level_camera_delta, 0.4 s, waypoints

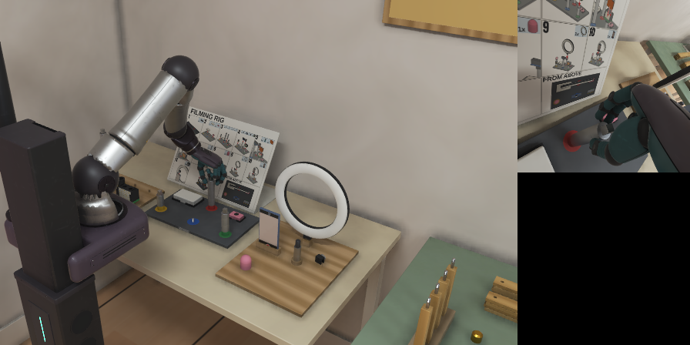R -146 915 1640, 0 100 -1, 100 0 1, 26, tips 15 26 125, 24 67 125, 6 67 125, -10 40 66, -22 39 60. Base. Camera 1781, 1 47 88, 100 -2 0

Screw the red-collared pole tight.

R498499498501446500499t500500500i500499500m500500500r500500500l500500500 B500500500
